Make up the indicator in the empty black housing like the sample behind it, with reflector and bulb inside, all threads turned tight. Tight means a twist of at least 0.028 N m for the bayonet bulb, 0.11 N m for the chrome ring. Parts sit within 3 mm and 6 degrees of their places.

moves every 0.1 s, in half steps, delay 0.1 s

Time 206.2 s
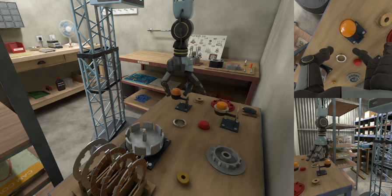C527 R534576410500600500600500509061t500457676i530621660m500541678r470620660e521391425

R491540403500460500500
R495542413500460500500i500501499m500501500
R501542432498462499500
R505538452498464499500
R506528474498472499500
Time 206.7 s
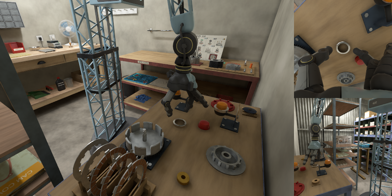C527 R533586388499600500590501543064t500455676i530624657m500542678r470624657e503406408

R503518488499484497500
R504510497
R502504501500498500500
R502502501
hold
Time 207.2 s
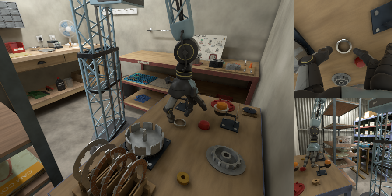C527 R534590386500600500585500552064t500455676i530625657m500543678r470624657e499412405

hold
hold
hold
R503508499
R504518500
R504526502
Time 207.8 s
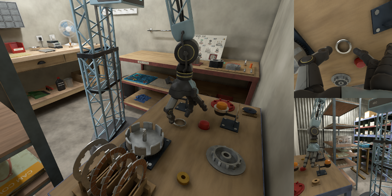C527 R534591386500600500585500552064t500455676i530625657m500543678r470624657e499413406

R502526501
R502520501
R500510500
R500506500
hold
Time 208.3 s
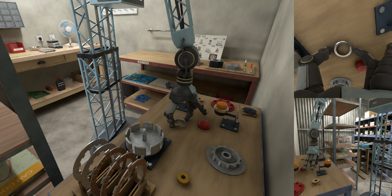C527 R535596386500600500585500552064t500455676i530625657m500543678r470624657e500418405

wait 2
Rt500503500m500497500
Rt500505500m500495500
hold
Rt500505500m500495500
Rt500505500m500495500
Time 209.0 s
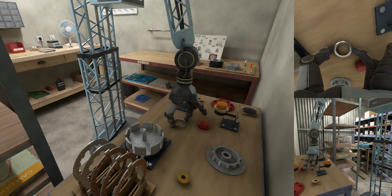C527 R535596386500600500585500552056t500459676i530625657m500539678r470624657e500418405

Rt500505500
Rt500502500i500498502r500499501
Ri500494505r500495504
Ri500493506r500493506
Ri500494505r500493506
Ri500494505r500494505
hold
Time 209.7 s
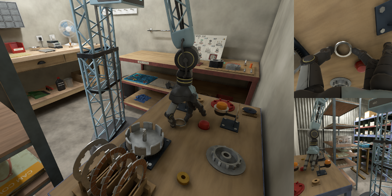C527 R535596386500600500585500552054t500461676i530619662m500538678r470618662e500418405

hold
R499498502
R499496502
R500486500500496500500
R501470498500492500500
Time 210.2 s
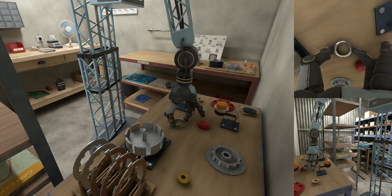C527 R534596386500600500585500552054t500461676i530614666m500538678r470615665e500418405

R500444500498482499500e481450498
R500420504500470500500e471426500
R500404518500464500500e473414505
R501404536500462500500
R501422567500462500500
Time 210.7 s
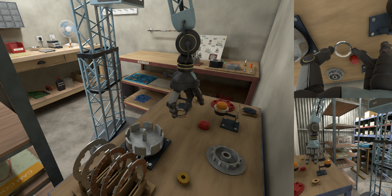C527 R534581387500600499573500568054t500461676i530614666m500538678r470615665e496404406

R501444591502464501500
R500468606501464503500
R502484607501464503500e580462560
R501496596502466501500e582476561
R500498580502472501500e579484562
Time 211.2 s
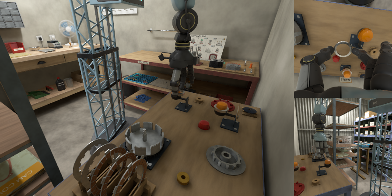C527 R535567410500600499547501588054t500461676i530614666m500538678r470615665e508386418

R501500569502474501500e583490568
R502504565499470502500e591498579
R506508554499468502500e585504578
R507510532499476502500e556510551
R505512513502482501500e530514525
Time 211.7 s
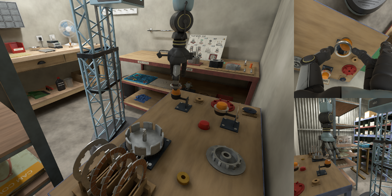C527 R535568427500600499523501597054t500461676i530614666m500538678r470615665e530383436

R504510506e512510508
R503506499500498500500e500506496
Re499502497
hold
R500500500500498500500
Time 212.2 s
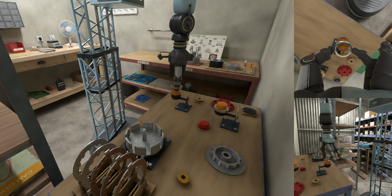C527 R536570429500600500515500599054t500461676i530614666m500538678r470615665e534385439

hold
hold
hold
R502506501
R502512501
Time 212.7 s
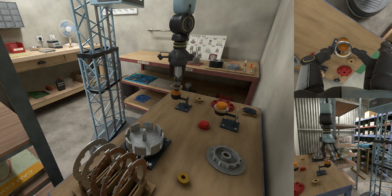C527 R536570429500600500514500599054t500461676i530614666m500538678r470615665e534386439

R502522501
R503528499
R500532500
R500528500
R500522500
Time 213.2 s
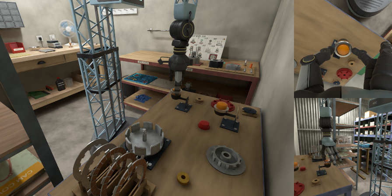C527 R536576429500600500514500599054t500461676i530614666m500538678r470615665e538391441

R500516500
R500510500
R500508500i500501499
hold
hold
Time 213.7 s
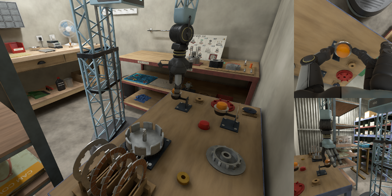C527 R536580429500600500514500599054t500461676i530614665m500538678r470615665e541395442

Ri500499501
hold
R500502500500502500500i500498501m500496499
R499502502500508500500i500500499r500499501
R499502502500516500500i500500499
R499502502500528500500i500498501r500499500
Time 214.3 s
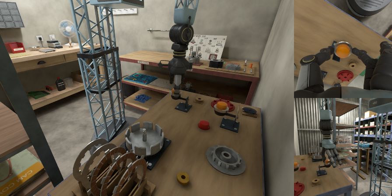C527 R536580429500600500518500598054t500460676i530613666m500538678r470615665e541396442

R500502500500540500500r500502499
R500502500500556500500r500501499
R500502500500574500500r500498501
R500500500500590500500
R500500500501598498500
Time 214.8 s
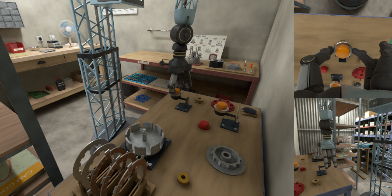C527 R536580429500600499563501578054t500460676i530611667m500538678r470613666e538396439

R500502500501602498500t500503499i500499501r500498501
R500502500500604500500
R500500500500604500500
R500500500500602500500
R500500500501602498500
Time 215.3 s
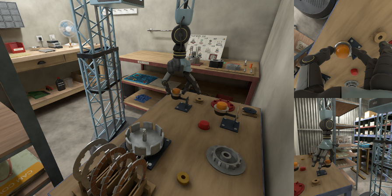C527 R536580429500600499600500496055t500460676i530610668m500537678r470610668e535395435

R502500501501604498500
R502500501500602500500
R502500501500602500500
R502500501500602500500
R500500500501600498500
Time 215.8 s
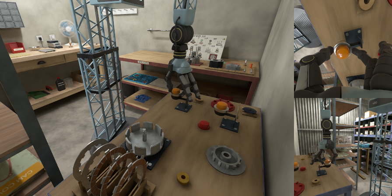C527 R536580429499600500556500417055t500460676i530610668m500537678r470610668e533395433

R500500500501584498500
R500500500500564500500
R500500500500536500500
hold
hold
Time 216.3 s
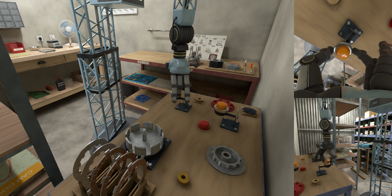C527 R536580429500600500501500400054t500460676i530610668m500538678r470610668e531395432

R500502500500522500500t500504499m500495499
R500502500500548500500t500505499i500497502m500494499r500497502
R500502500500576500500i500494504m500493499r500494504
R500500500500596500500i500493504r500493504
R500500500500608500500r500494504
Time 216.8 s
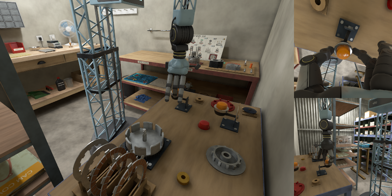C527 R536580429500600500462500408054t500460675i530607670m500537678r470607670e530396431

R500502500500608500500i500496502r500495503
R500502500501608498500i500497502
R500500500501608498500
R500502500500608500500
R500502500500606500500
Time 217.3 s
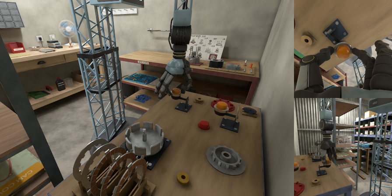C527 R536580429500600501402500481054t500460675i530601674m500537678r470601674e526396427

R500502500500606500500
R500502500501606498500
R501502498501606498500
R501500498501604498500
R500502500500600500500
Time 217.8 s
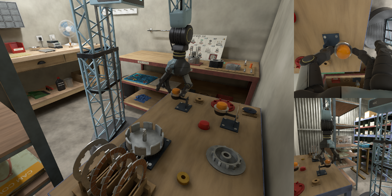C527 R536581429500600500429500570054t500461675i530601674m500538678r470601674e512399415

R500502500498598499500
R501502498498590499500
R501502498499580497500
R501502498501562498500
R501502498501546498500
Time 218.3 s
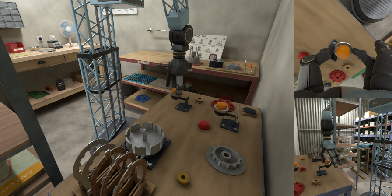C527 R536581429500600500502500600054t500461675i530601674m500538678r470601674e495406405

R501502498500526500500
hold
hold
R502500501t500504500r500499500
R502498501498496499500t500502500m500497500
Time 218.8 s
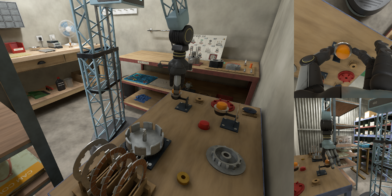C527 R536581429500600500518500598054t500461675i530601674m500538678r470601674e491408403

R502498501498492499500t500500499m500501500r500501500
R502500501500488500500t500499500r500501500
R500500500500478500500m500501500
R500500500500468500500t500499500m500501500
R500500500500448500500t500498500m500502500
